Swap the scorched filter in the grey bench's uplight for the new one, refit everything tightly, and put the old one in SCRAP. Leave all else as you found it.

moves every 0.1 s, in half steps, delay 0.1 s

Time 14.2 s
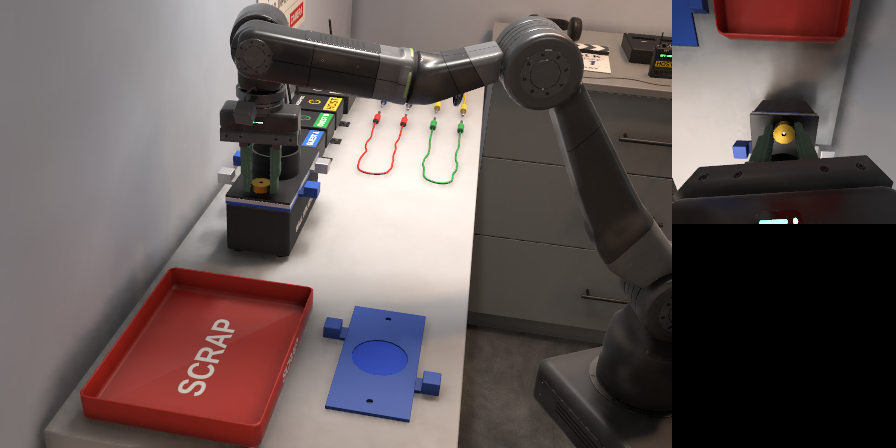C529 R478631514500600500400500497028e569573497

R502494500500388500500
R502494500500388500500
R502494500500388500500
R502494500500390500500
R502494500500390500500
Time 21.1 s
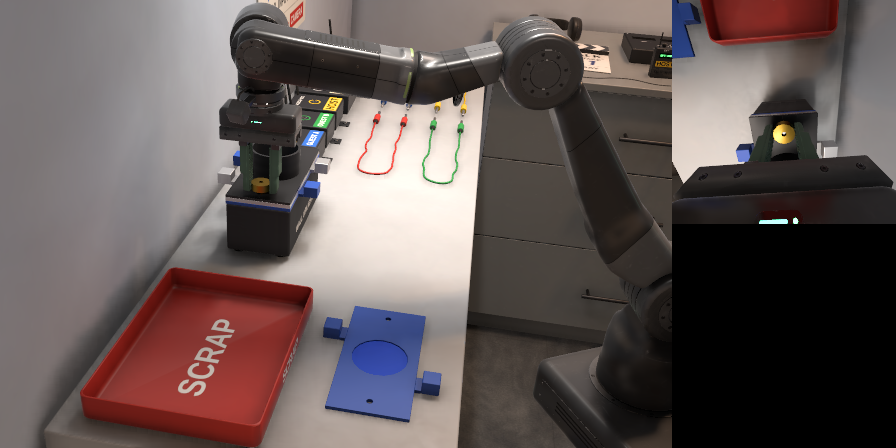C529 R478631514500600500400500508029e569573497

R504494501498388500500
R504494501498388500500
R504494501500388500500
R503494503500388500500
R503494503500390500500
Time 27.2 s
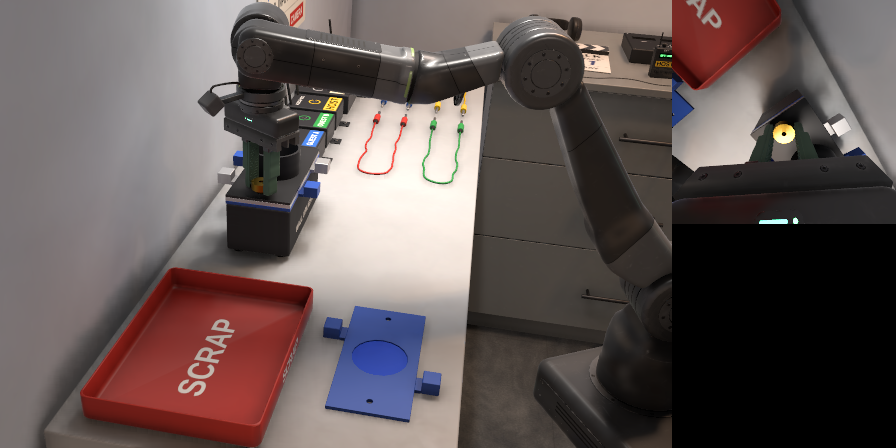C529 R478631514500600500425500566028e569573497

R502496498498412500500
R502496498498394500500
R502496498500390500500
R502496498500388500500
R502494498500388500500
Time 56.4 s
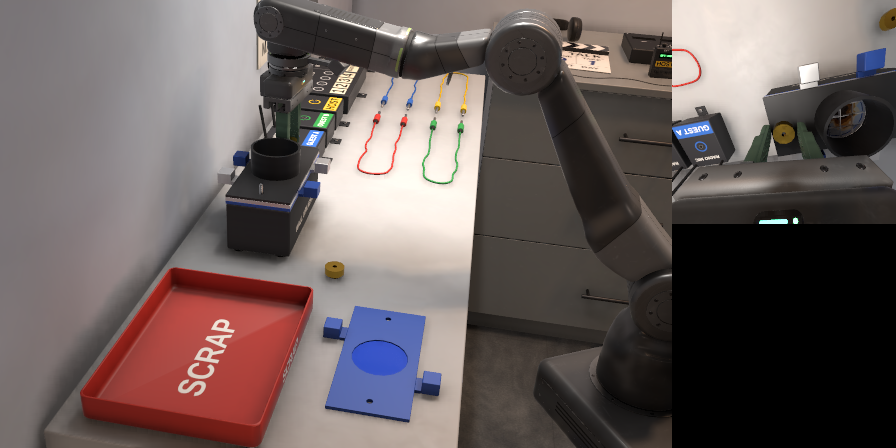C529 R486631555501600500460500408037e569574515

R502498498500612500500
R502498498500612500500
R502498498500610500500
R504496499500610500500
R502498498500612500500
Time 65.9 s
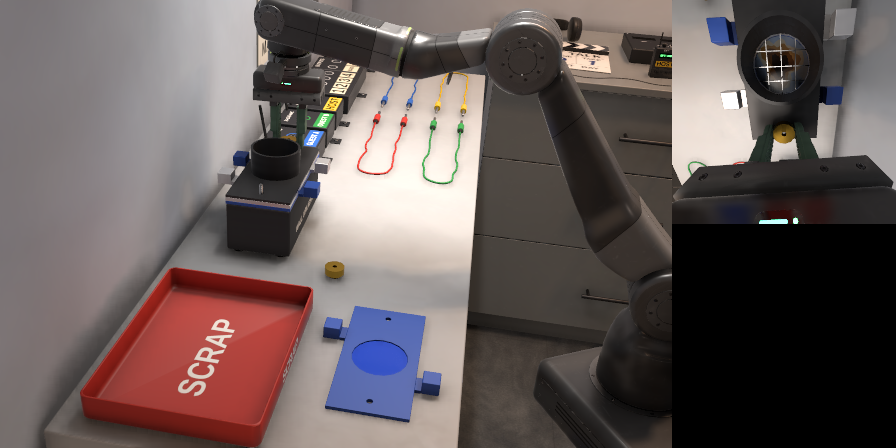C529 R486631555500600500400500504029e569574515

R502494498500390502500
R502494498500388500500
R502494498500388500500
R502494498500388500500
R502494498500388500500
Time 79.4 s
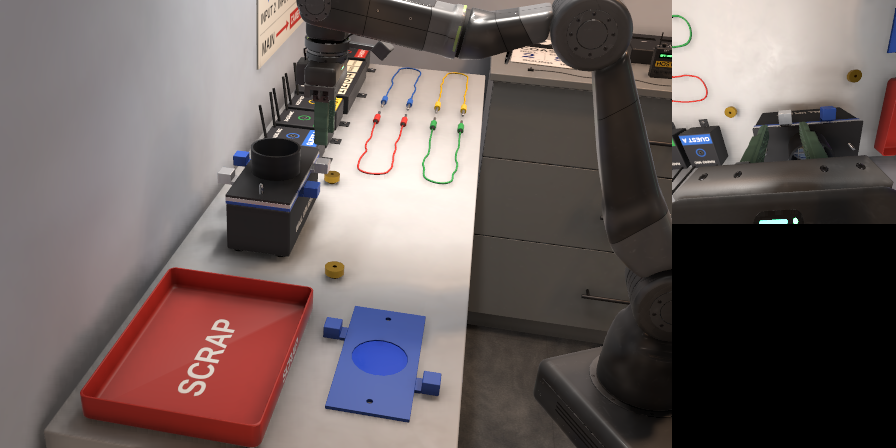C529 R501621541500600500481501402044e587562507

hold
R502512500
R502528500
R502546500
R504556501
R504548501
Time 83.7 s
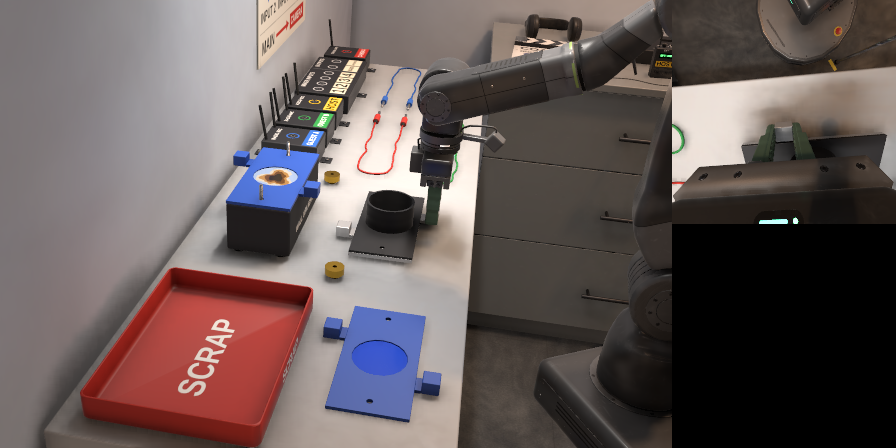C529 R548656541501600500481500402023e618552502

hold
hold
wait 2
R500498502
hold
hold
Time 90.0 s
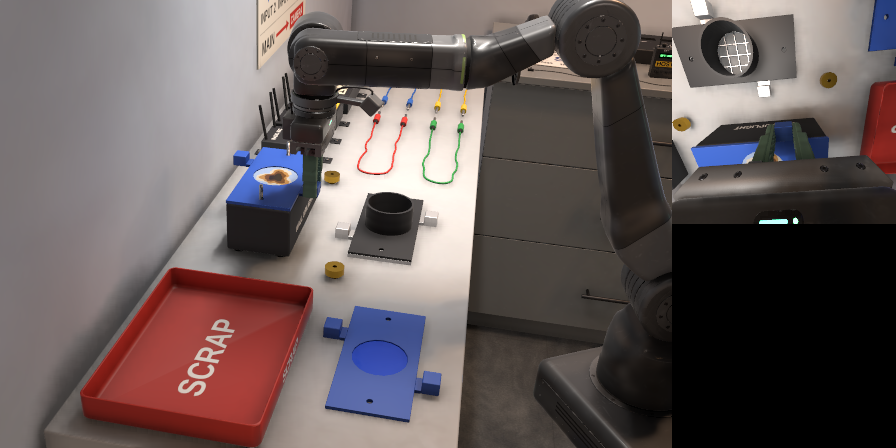C529 R497635521500600500481500402023e586562500

R502470500
R502462500
R502460500
R500456492
R497452475
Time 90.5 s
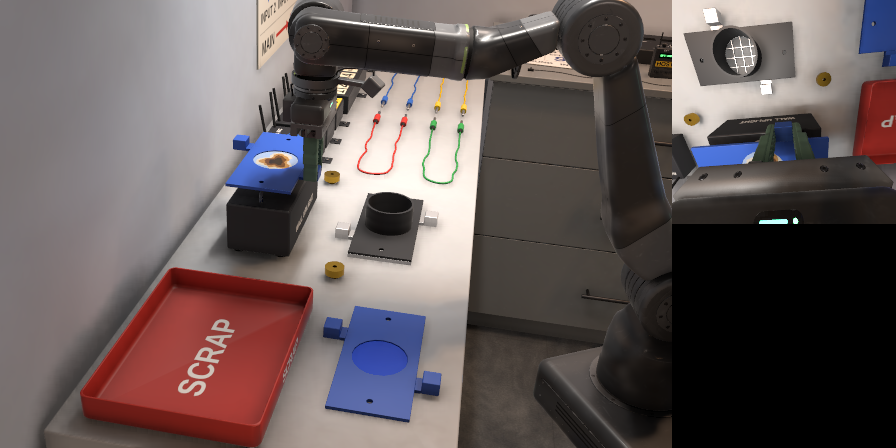C529 R497627521500600500481500402023e586562500

R494456450
R490470422
R486488403
R483500396
R483508396
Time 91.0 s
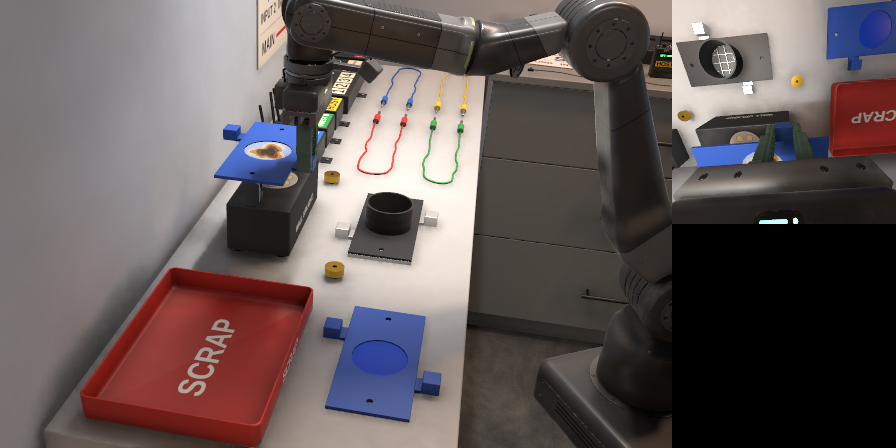C529 R494618505500600500481500402023e586562494

R483514396
R485518397
R485520399
R485520401
R485522401
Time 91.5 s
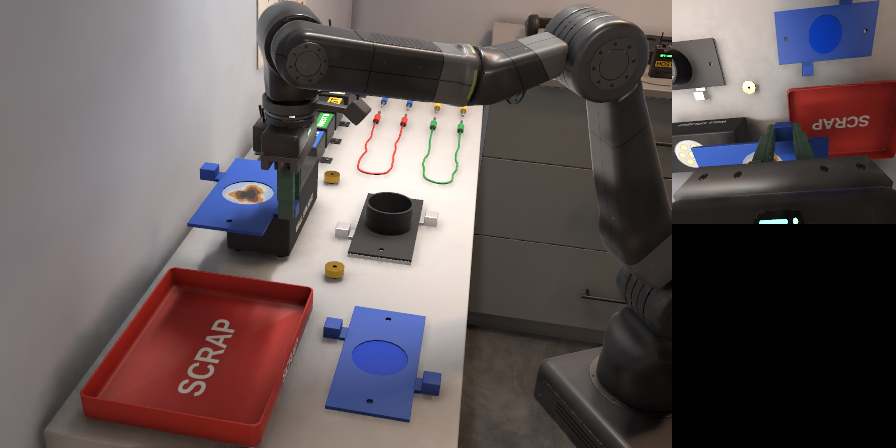C529 R489623477501600500481500402023e581566484

R485526401
R485530401
R484534402
R485540407
R488546415
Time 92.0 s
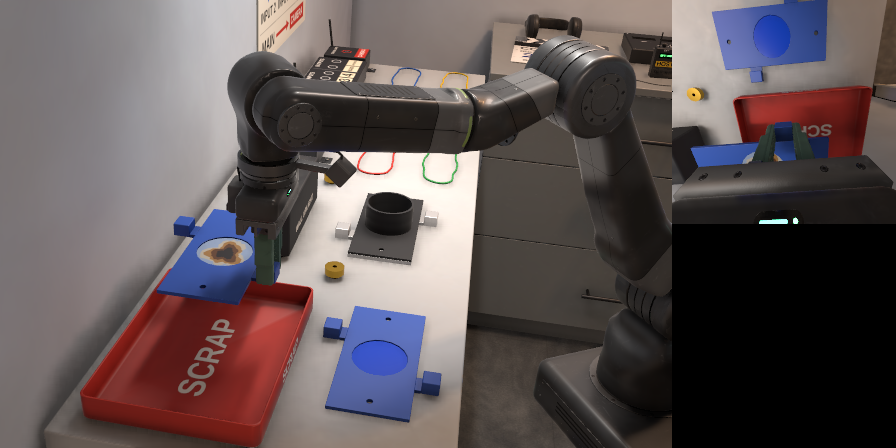C529 R484631449500600500481500402023e574573471

R490552430
R494550454
R497538477
R499522494
hold
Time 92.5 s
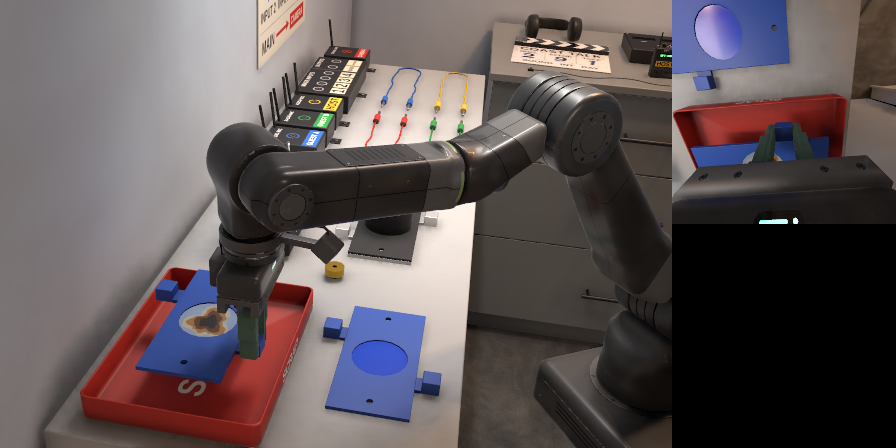C529 R481644433500600500481500402023e569580462

hold
hold
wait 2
R501498504
hold
hold
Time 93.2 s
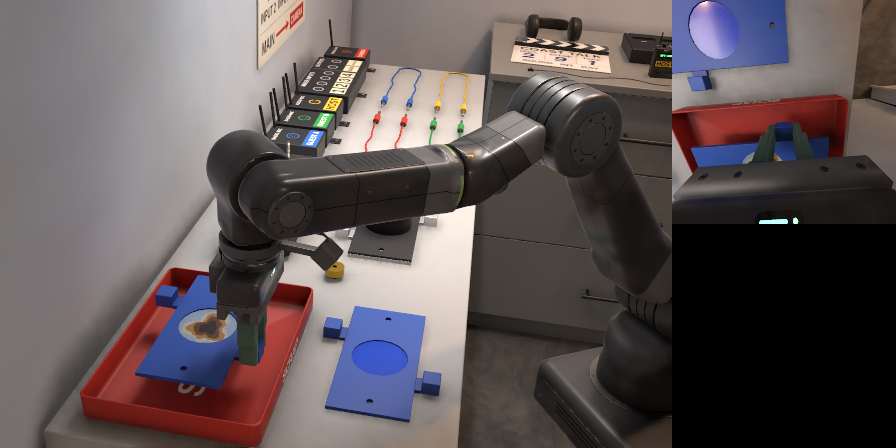C529 R481645433500600500481500402023e569580462

hold
R500510502
R500524502
R502540502
R502544502
R502536502
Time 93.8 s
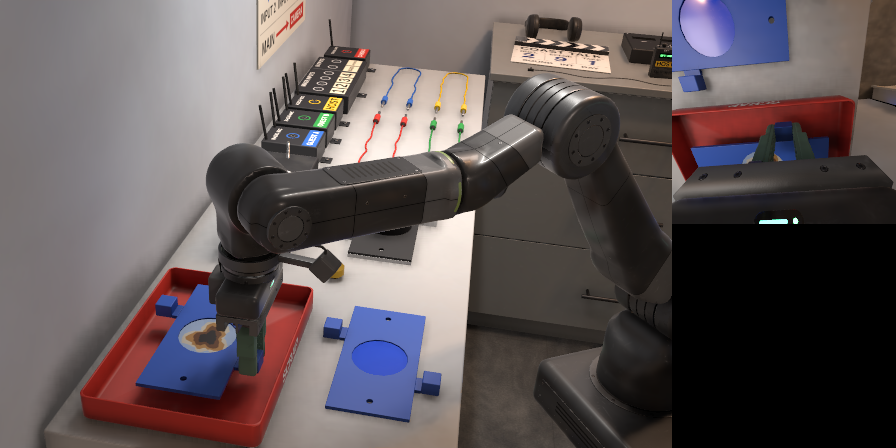C529 R481650433500600500481500402023e569580462

R502522502
R502508502
hold
hold
R502500502500500500521
hold
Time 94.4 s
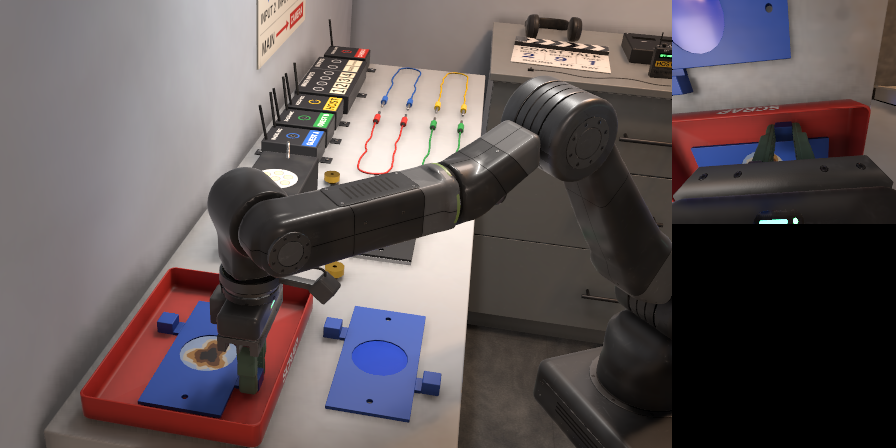C529 R481656433500600500481500402023e568581461

hold
hold
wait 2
R502492500
R502482500
R506466501
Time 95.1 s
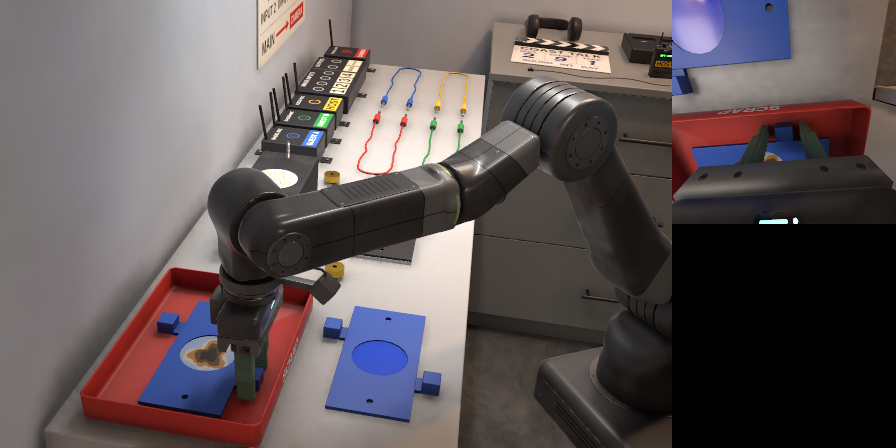C529 R481656433500600500481500402044e568581461

R512450503
R534444503
R563450503
R585462504
R595480506
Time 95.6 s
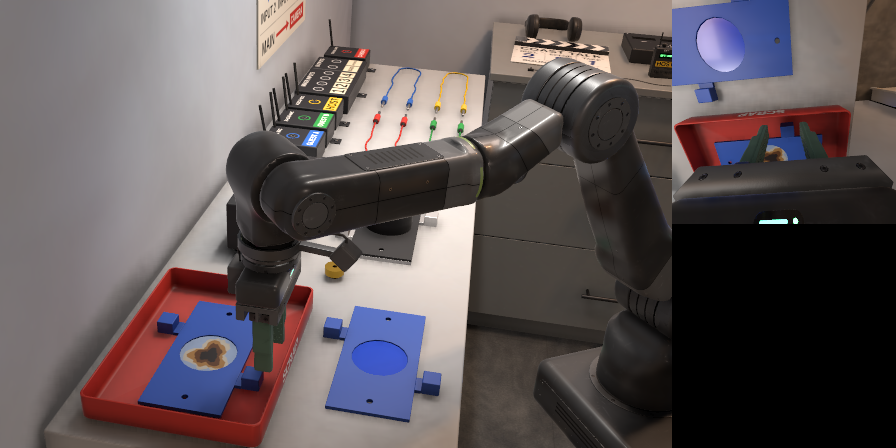C529 R489644433500600500481500402044e576574464

R599496505
R599504505
R599508505
R597512507
R591514505
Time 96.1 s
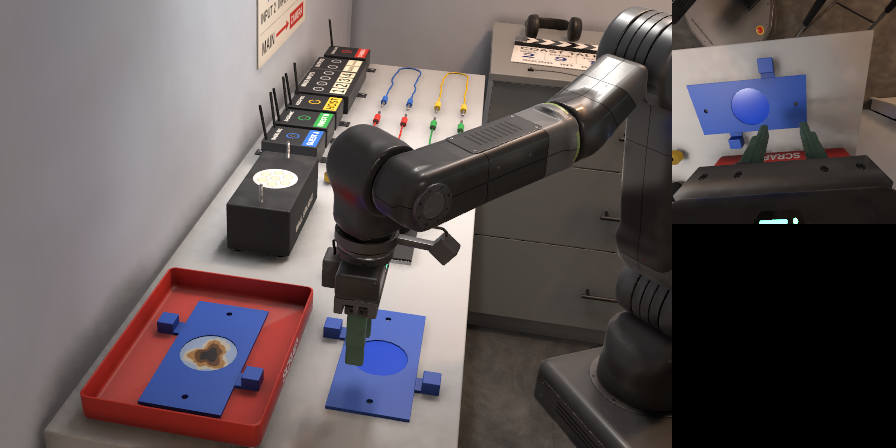C529 R515643434500600500481500402044e597561471

R583516506
R565514504
R542508503
R524504503
hold
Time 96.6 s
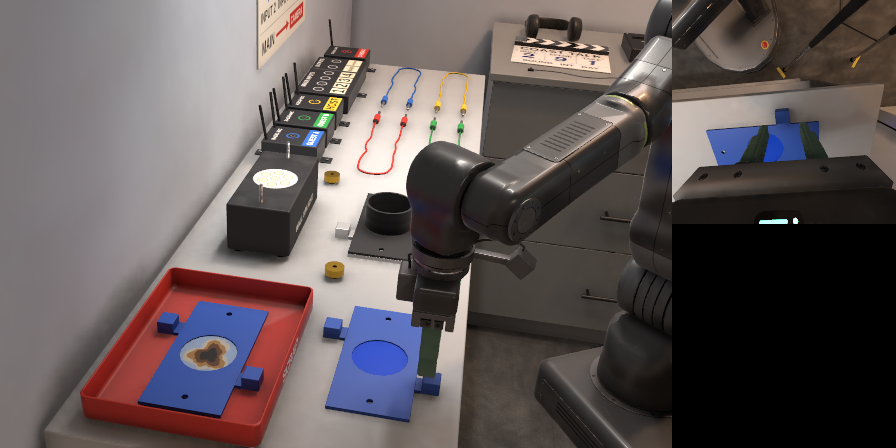C529 R534646434500600500481500402044e610555477

hold
hold
R500508502
R502520502
R502532502
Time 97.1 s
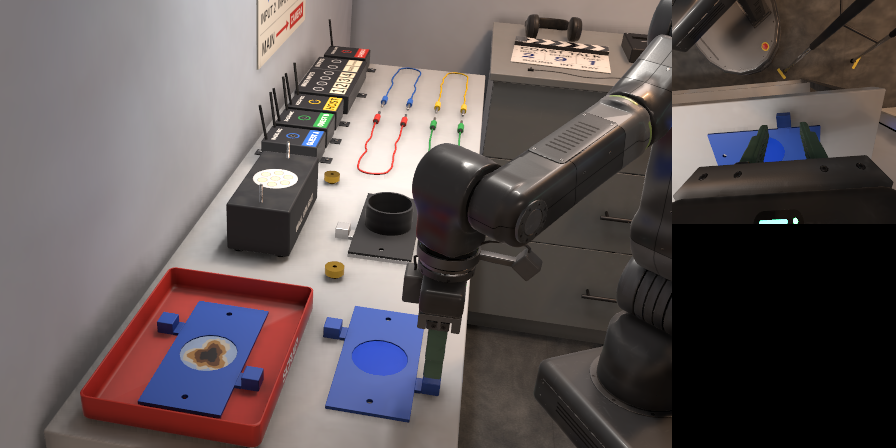C529 R535647435500600500481500402044e611555477

R502540502
R500536502
R500522502
R502510502
hold
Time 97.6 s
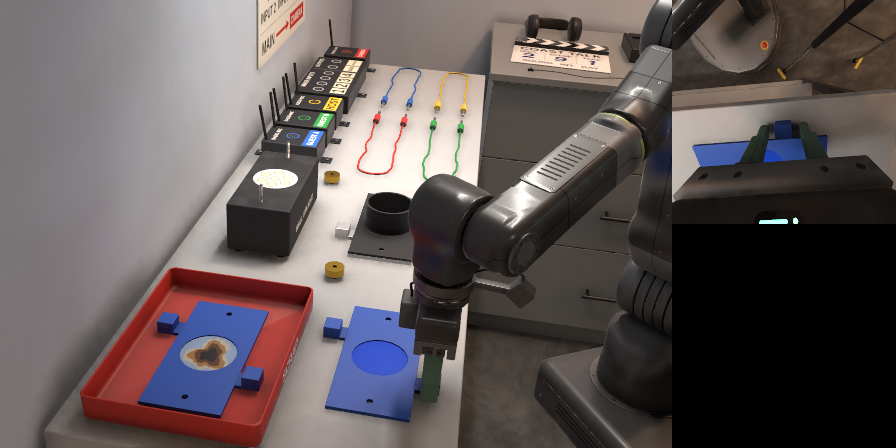C529 R535656434500600500481500402044e608556475

hold
hold
R502498502500500500460
R502498502500500500460
R500498502500500500460
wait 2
R502500502500500502472
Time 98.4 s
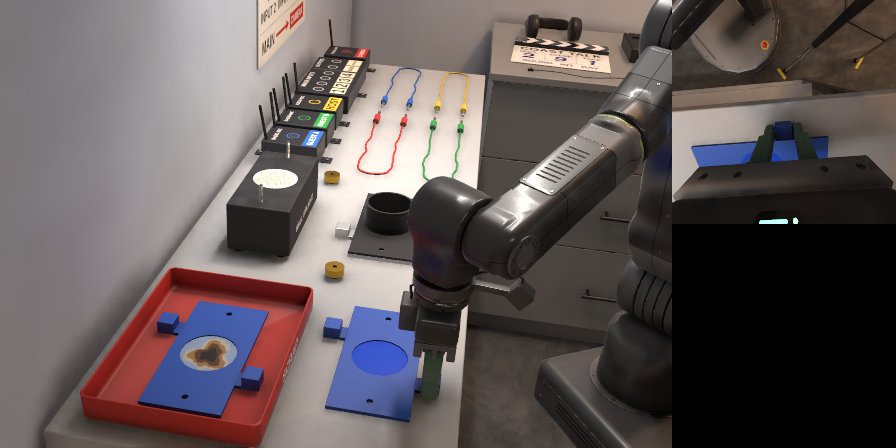C529 R535657435500600500481500402023e608556475

hold
hold
R502494502
R502482502
R502466502
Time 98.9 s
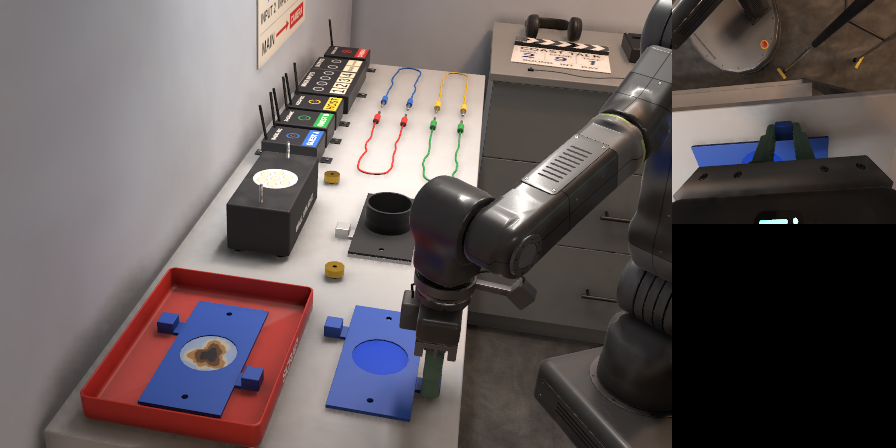C529 R535656435500600500481500402023e608556475

R499454506
R494438517
R487422534
R478420553
R471430569
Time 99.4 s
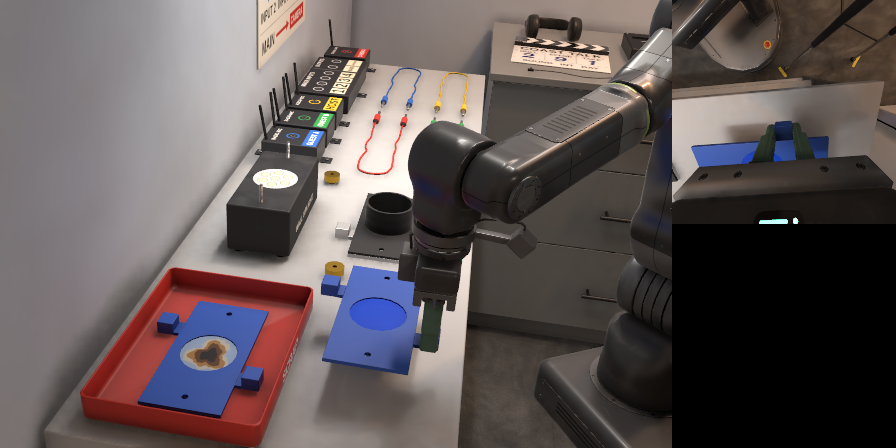C529 R533640439500600500481500402023e612554479

R464444580
R461456588
R460464592
R459472596
R459480596
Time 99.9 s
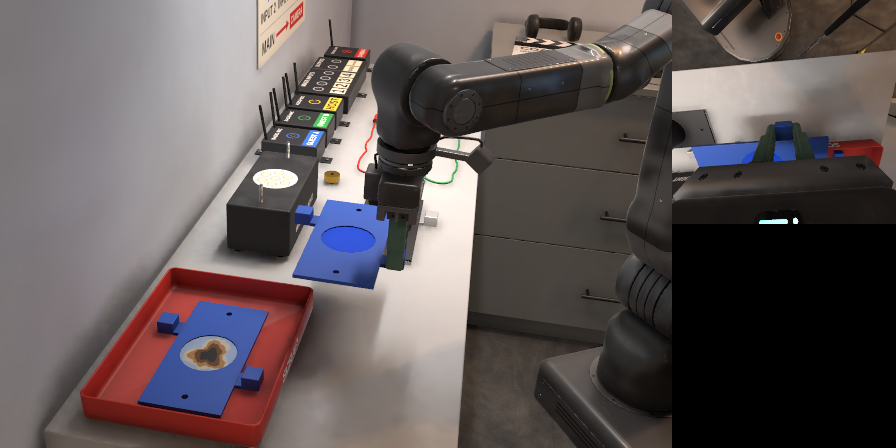C529 R523627462500600500481500402023e612554486

R459484596
R459486597
R459490597
R459492597
R457492597
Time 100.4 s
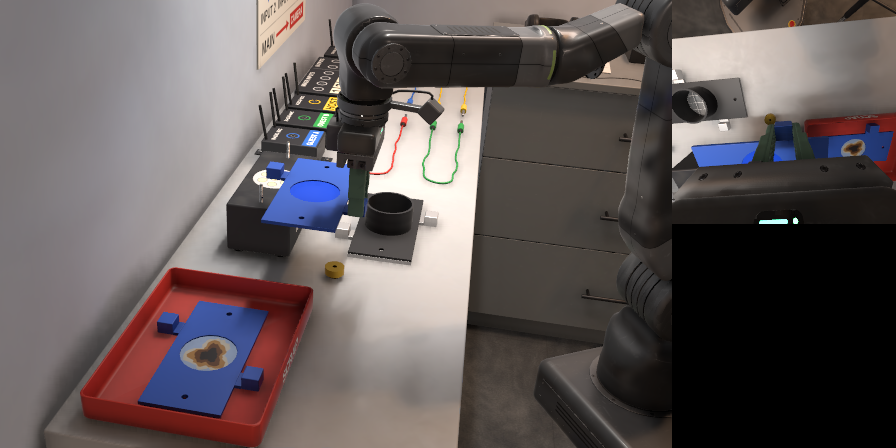C529 R511623488500600500481500402023e605555490

R457494597
R459496596
R462502592
R463508584
R472512565
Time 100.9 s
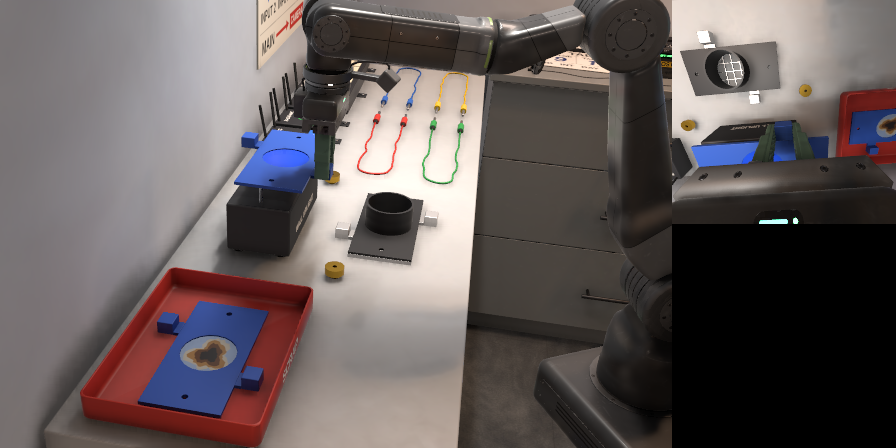C529 R500623514500600500481500402023e592559497

R485516540
R494512517
hold
hold
R502500498
hold
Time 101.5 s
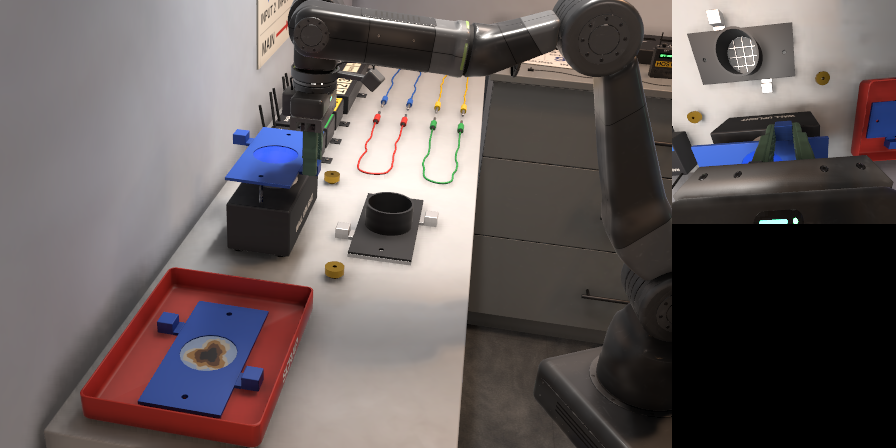C529 R496626522500600500481500402023e587562500

hold
R502502498
R504506499500498500500
R502510498
R502510500
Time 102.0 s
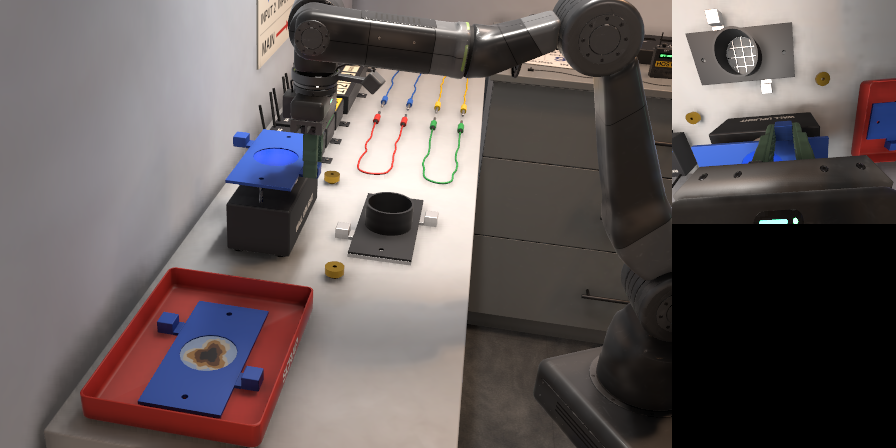C529 R497627521500600500481500402023e587562500

R502508500
R502504500
R502502500
hold
hold
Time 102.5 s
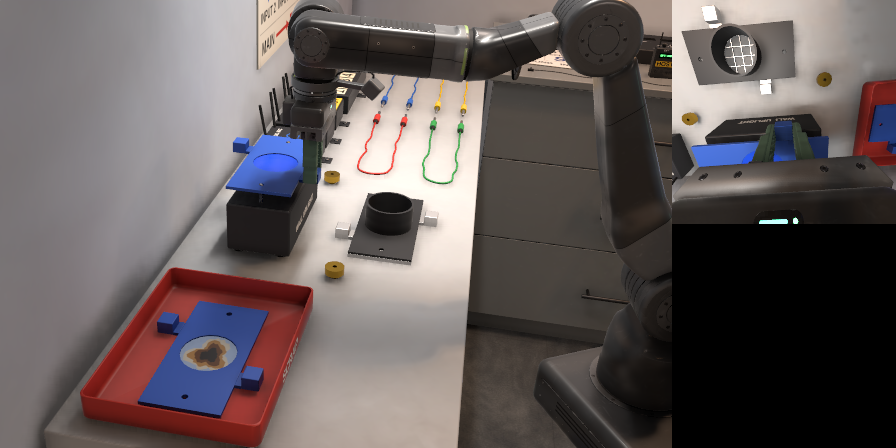C529 R497629521500600500482500402023e586562500

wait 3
R502498498
hold
R502498498
hold
hold
R502510498
R502524498
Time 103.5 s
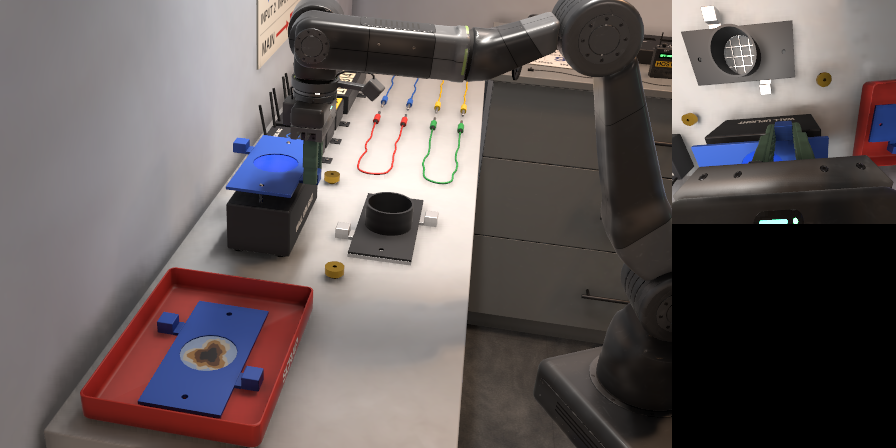C529 R497630521500600500481500402023e586562500

R502528500
R502524500
R502512500
R502502498
hold
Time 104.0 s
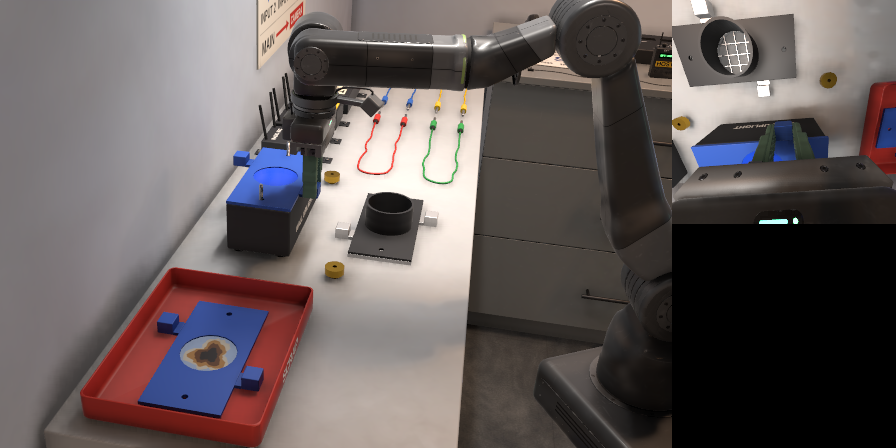C529 R497635521500600500481500402023e586562500

hold
R502500500500500500521
hold
hold
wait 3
R502492500
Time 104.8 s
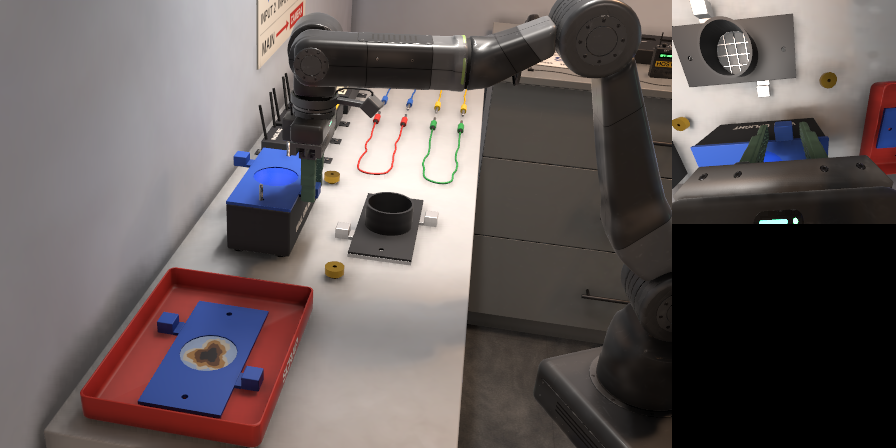C529 R497636521500600500481500402044e586562500

R502480498
R508468502
R519456506
R540460513
R565474520
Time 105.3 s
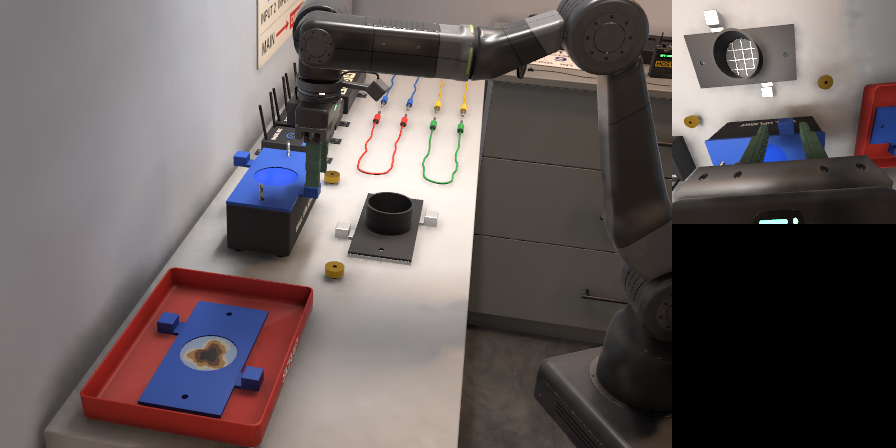C529 R499628522500600500481500402044e588561500

R582494526
R590510530
R592522530
R590530528
R590532528
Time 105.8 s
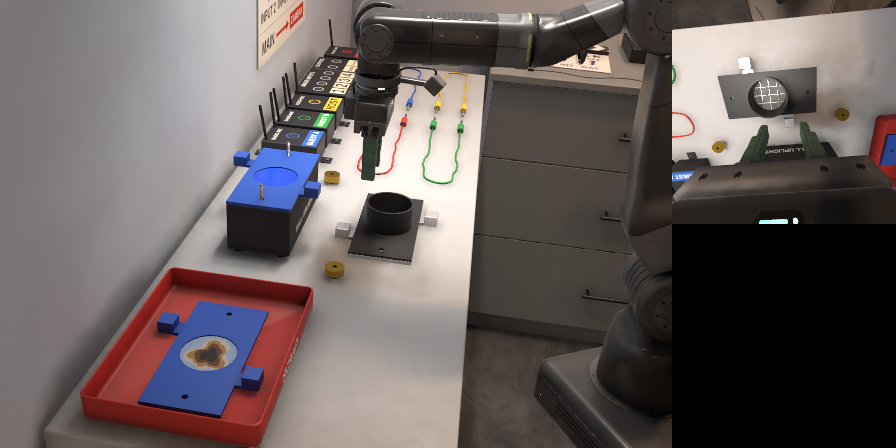C529 R522630529500600500481500402044e606554501

R588534529
R586536529
R586540527
R578542525
R567544521
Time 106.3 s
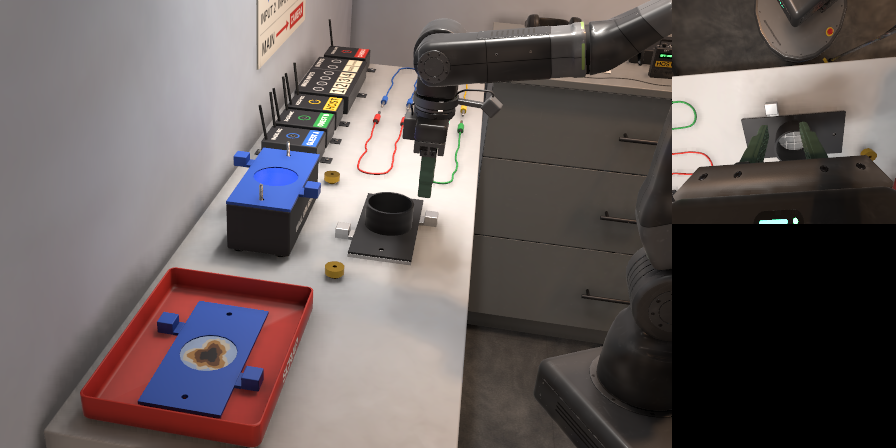C529 R545640536500600500481500402044e623551500

R548538514
R527528510
R509518504
R504508501
hold
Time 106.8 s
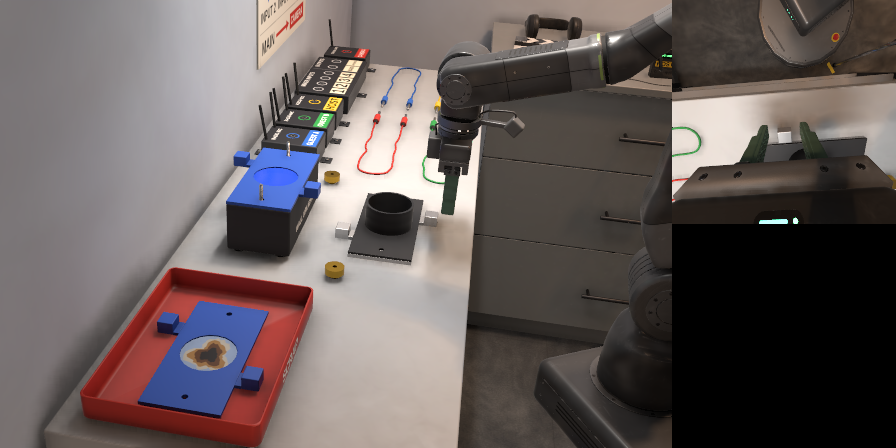C529 R554649539500600500481500402044e628551499

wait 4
R500500502
hold
R500500500
hold
hold
R493506503
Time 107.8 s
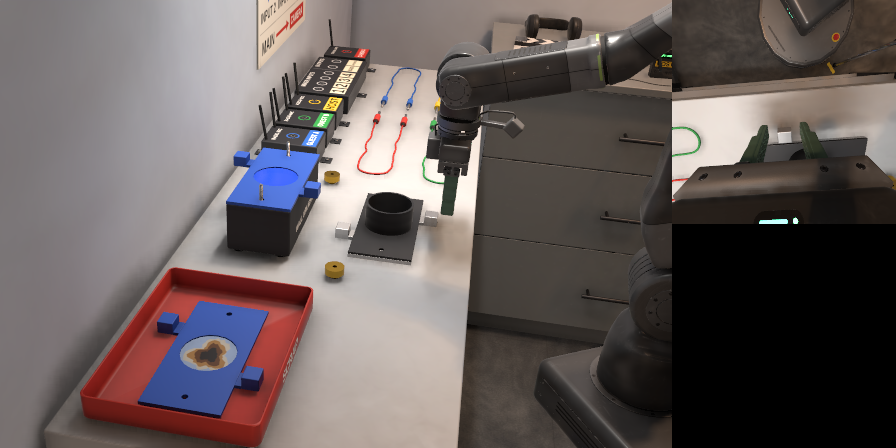C529 R554649539500600500481500402044e627551499

R485514505
R474524505
R470532506
R478530506
R493522503
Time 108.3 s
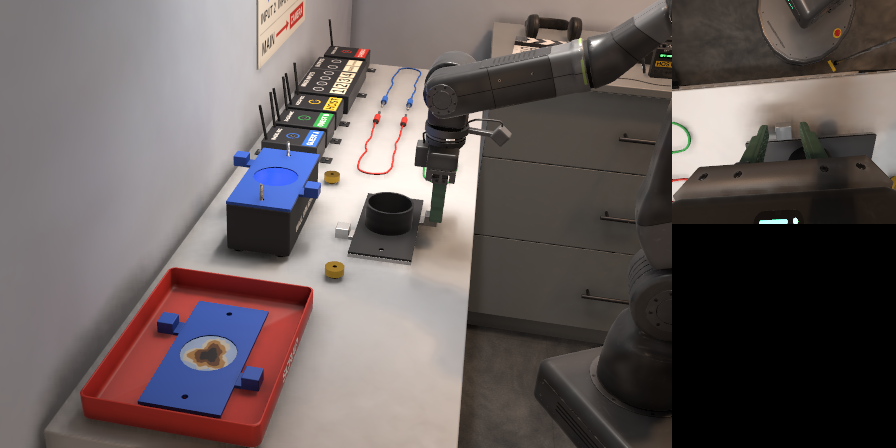C529 R548654540500600500481500402044e620552501

R502510500
hold
hold
R502500500500500500460
R500500500500500500460
R500500500500500500460
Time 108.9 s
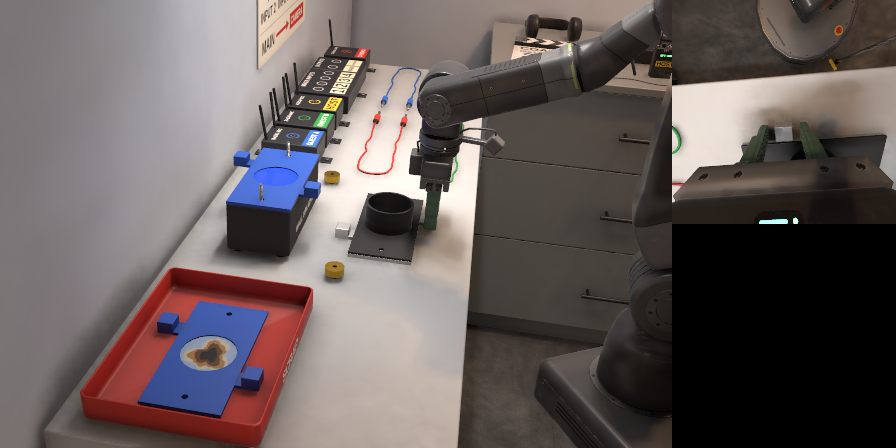C529 R548657541500600500481500402044e618552502

R502498500500500500460
R502498500500500500477
hold
hold
R502488500
R502474500
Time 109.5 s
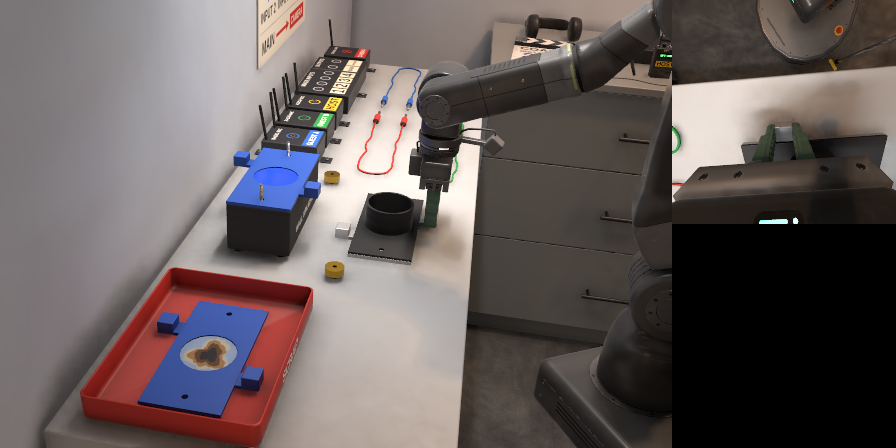C529 R547657541501600500481500402023e618552502

R500456500
R498438500
R494418499
R490402500
R480396500
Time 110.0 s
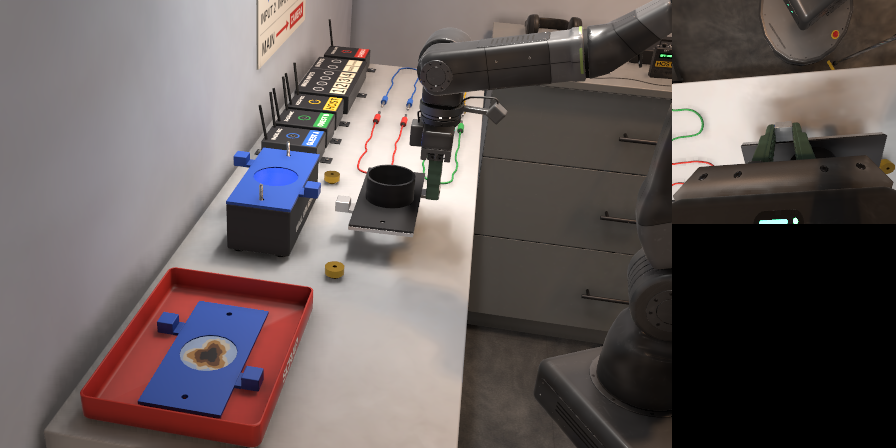C529 R547641541501600501481501402023e623551501

R467398499
R447410499
R428426501
R410456501
R400484501
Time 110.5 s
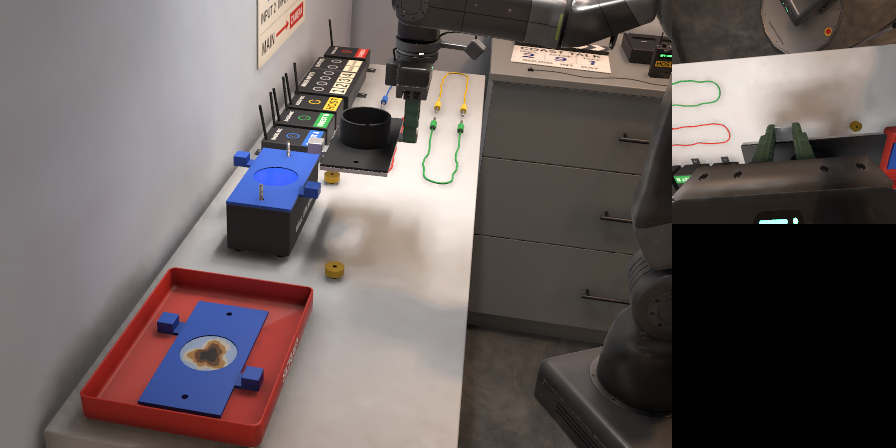C529 R533618541501600501481501402023e618552501

R396504500
R398514500
R408524501
R422530500499500504500
R451530500
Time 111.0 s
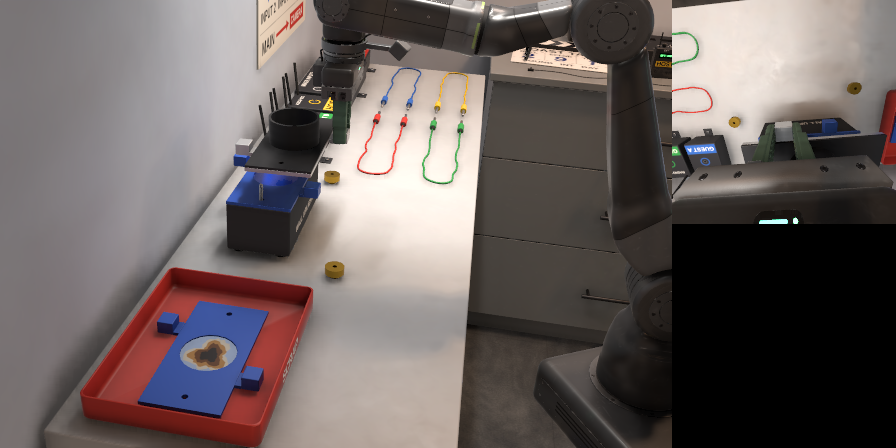C529 R505622541502600501481501402023e593559506

R480524500
R496510499
hold
hold
R502496500499500504500
hold
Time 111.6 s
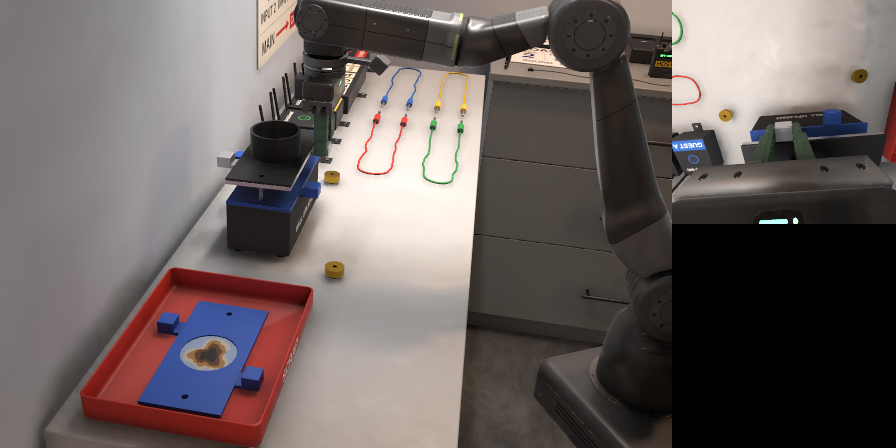C529 R500626541501600501481501402023e586563507

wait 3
R502494498
hold
R502494498499500504500
hold
hold
R502498498
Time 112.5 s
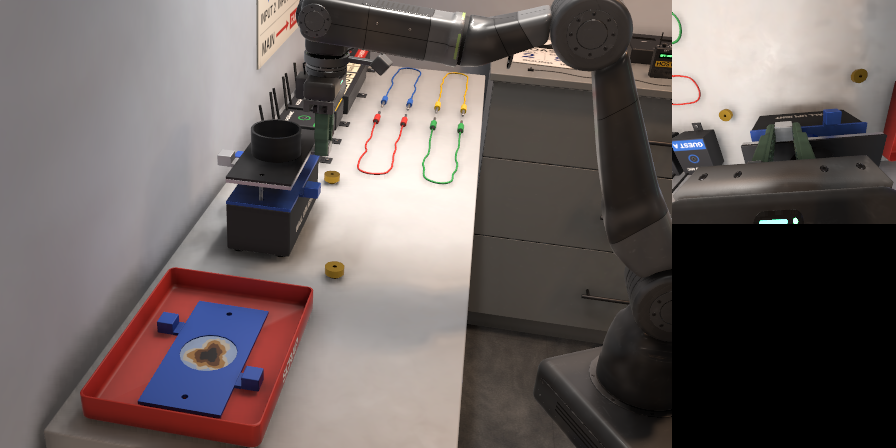C529 R501626541500600500481500402023e587562507

R502502498498502502500
R502506498
R502510500
R502512500
R502512498
